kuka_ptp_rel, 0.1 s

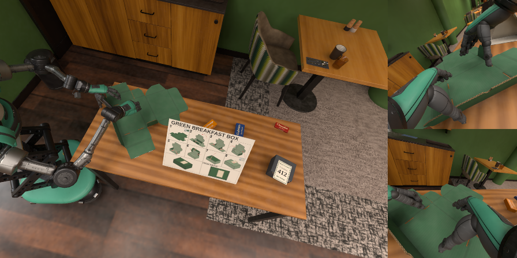R joints 59 37 -30 93 62 -72 23, 632 -149 112, -4 40 -92, 97 24 6, 96, tips 15 -12 123, 21 104 125, 4 106 125, -13 107 122, -28 104 102. L joints 70 28 -64 111 26 -74 70, 564 -36 89, 17 -28 -95, -98 8 -20, 96, tips 15 12 123, 21 -106 124, 4 -106 125, -13 -107 122, -28 -104 102. Torso joints 168. Base. Camera 566 -849 1065, 31 38 -87, 86 -51 9

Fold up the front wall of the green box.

R: PTP_REL {A1 -1.73, A2 2.08, A3 -0.19, A4 5.54, A5 -1.91, A6 -1.78, A7 3.69}
L: PTP_REL {A1 0.05, A2 0.90, A3 0.22, A4 0.33, A5 1.11, A6 -0.47, A7 -1.10}
